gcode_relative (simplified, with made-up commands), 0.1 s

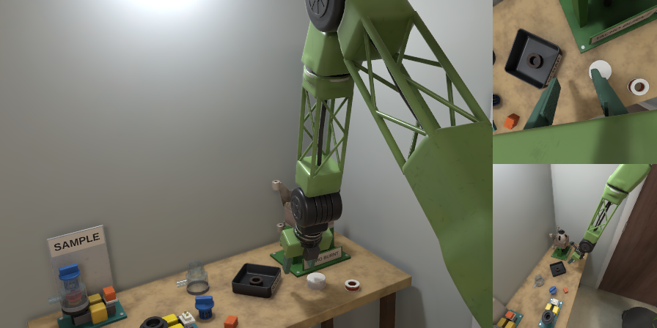R 838 -136 848, 46 -8 -88, -17 -99 0, 55. Camera -121 475 1513, 84 -43 -32, -47 -88 -7

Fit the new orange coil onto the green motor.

G91 G1 X-13.2 Y-19.4 Z-2.7 A-0.1 B-0.4 C-1.5 S55.2
